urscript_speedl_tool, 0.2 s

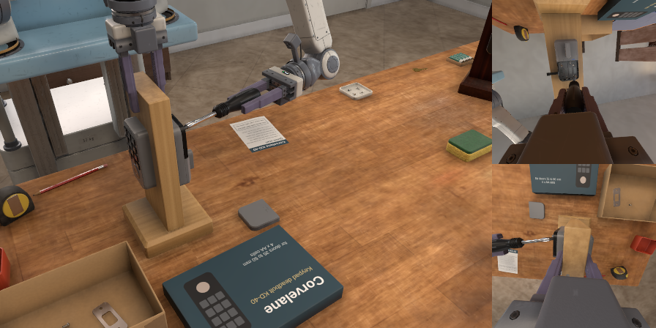R -165 364 664, 0 100 -1, -86 0 -51, 35. L -13 430 770, -73 2 -69, 69 2 -73, 29. Camera 649, 0 60 80, 100 1 0

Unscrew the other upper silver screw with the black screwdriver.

speedl(in_tool([0.000, 0.000, 0.000, 0.00, 0.00, 0.00]), a=5) # right
rq_move(175) # right
speedl(in_tool([-0.004, -0.012, 0.000, 0.04, 0.00, -2.24]), a=5) # left
rq_move(195) # left
